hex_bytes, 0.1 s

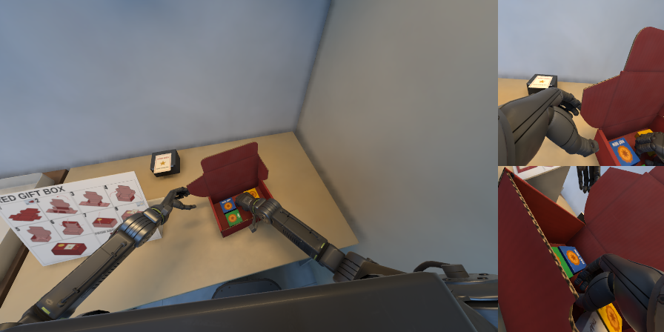R -34 718 332, -14 97 21, -76 -24 61, 11, tips 12 29 103, 18 52 105, 4 52 105, -10 53 102, -23 55 92. L -217 582 299, 67 67 32, 43 0 -90, 53, tips 13 -6 105, 18 -72 105, 3 -72 105, -11 -73 103, -23 -74 91. Base. Head -6 52. Camera 1515, 0 79 62, 100 0 0

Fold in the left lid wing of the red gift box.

800800800800800800A2580F7F580180080080080080080080080080080080080081C8A082F8737E87AF567800800800800800800800800800800800800800800800800800800800800
